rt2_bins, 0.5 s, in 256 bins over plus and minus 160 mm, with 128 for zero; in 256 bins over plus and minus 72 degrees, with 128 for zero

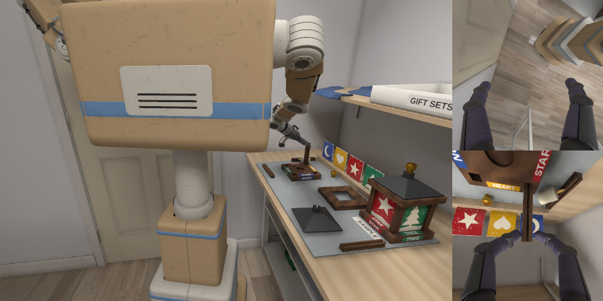R 571 -432 146, 34 -72 -61, 91 42 1, 23, tips 0 -20 145, 0 20 146. L 274 332 408, -1 0 -100, -72 -70 1, 126, tips 0 75 146, 0 -74 147. Base. Camera -571 -188 543, 92 14 -36, 14 -99 -1

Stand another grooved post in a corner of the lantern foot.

0 122 139 157 140 121 121 196 128 125 128 128 130 128 128 128 128 128 128 128 0 128 128 128 128 128 128 128 128 128
